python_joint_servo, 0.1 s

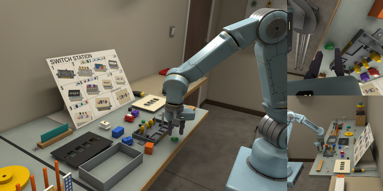R joints -48 18 -15 117 -7 53 62, 401 242 39, 0 0 -100, 73 68 0, 33. Torso joints 405. Camera 125 903 437, 49 -80 -34, -84 -54 5
arm.servo_j([-0.836, 0.319, -0.267, 2.037, -0.128, 0.930, 1.077])
arm.gripper.move(0.033)
torso.move(0.405)

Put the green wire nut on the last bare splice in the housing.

arm.servo_j([-0.834, 0.326, -0.266, 2.039, -0.122, 0.920, 1.077])
